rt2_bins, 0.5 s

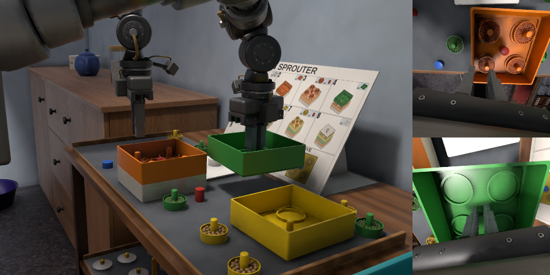R 592 -156 96, 0 0 -100, 99 13 0, 11. L 401 19 132, 0 0 -100, -16 -99 0, 25. Camera 99 -833 341, 47 85 -24, 88 -48 1

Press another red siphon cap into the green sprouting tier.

0 70 173 157 128 126 135 254 171 202 116 129 127 88 187
